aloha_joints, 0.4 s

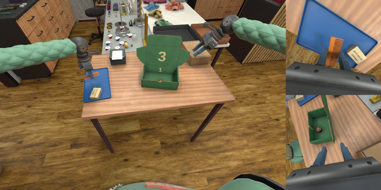R joints 81 63 -86 90 116 -64 -60, 844 -389 201, 12 58 -81, 98 -20 0, 44. L joints 82 48 -96 95 83 -78 -17, 818 278 80, -1 0 -100, -91 -41 0, 34. Torso joints 713. Head -5 50. Camera 142 -8 667, 63 -5 -77, -8 -100 0
[1.425, 0.834, -1.677, 1.659, 1.449, -1.363, -0.303, 0.31, 1.407, 1.092, -1.503, 1.572, 2.028, -1.112, -1.039, 0.40, 0.713, -0.079, 0.872]

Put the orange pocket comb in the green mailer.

[1.454, 0.763, -1.655, 1.682, 1.466, -1.413, -0.088, 0.23, 1.406, 1.091, -1.504, 1.569, 2.029, -1.112, -1.040, 0.40, 0.714, -0.080, 0.872]
